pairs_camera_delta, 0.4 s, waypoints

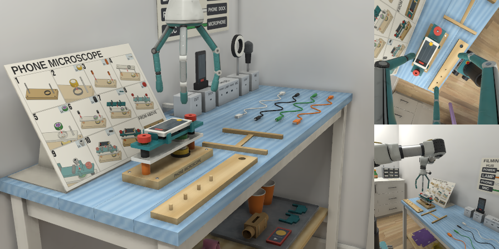R -3 -75 1045, 2 96 29, 84 14 -52, 129, tips 0 -71 199, 61 36 199, -61 35 199. Base. Camera 412, -3 -96 -28

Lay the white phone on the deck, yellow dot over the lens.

position x=+19 y=-21 z=-20 rotation rx=-0.1 ry=+0.1 rz=-0.3 grip=+1 thumb thumb_x=+0 thumb_y=-1 thumb_z=+0 index index_x=+0 index_y=+0 index_z=+1 middle middle_x=-1 middle_y=+0 middle_z=+0 | base forward=+0 left=+0 turn_left=+0.0
